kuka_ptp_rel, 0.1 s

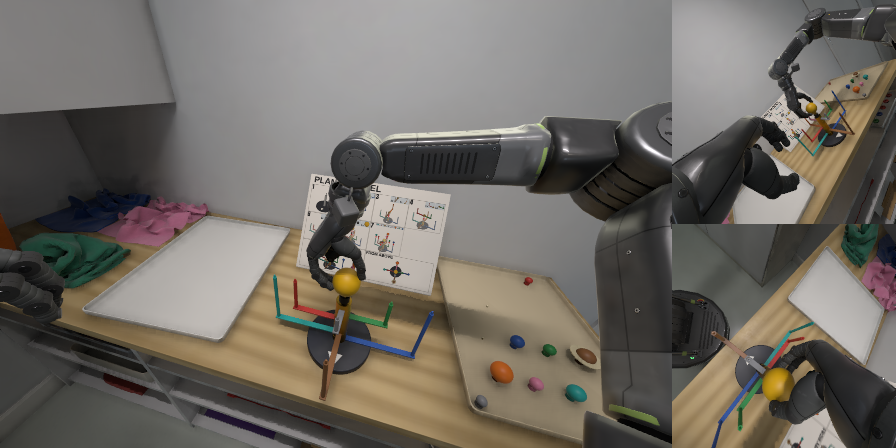R joints -34 140 55 106 123 -72 -6, 436 -186 964, -25 -40 -88, 47 75 -47, 46, tips 13 16 124, 24 77 125, 6 76 126, -10 42 57, -22 42 51. L joints 75 65 -21 124 117 -72 -6, 376 169 1078, 16 -39 -91, -33 84 -42, 42, tips 15 -18 124, 24 -75 125, 6 -75 125, -10 -40 66, -22 -39 59. Torso joints 173. Base. Head -23 23. Camera 171 -36 1275, 77 -36 -53, -38 -92 7

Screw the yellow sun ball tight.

R: PTP_REL {A1 0.39, A2 -0.67, A3 -0.35, A4 1.01, A5 -2.36, A6 -0.14, A7 12.91}
R: GRIP(31.0)
L: PTP_REL {A1 -0.15, A2 0.03, A3 0.00, A4 0.02, A5 -0.03, A6 0.06, A7 -0.07}
L: GRIP(42.3)
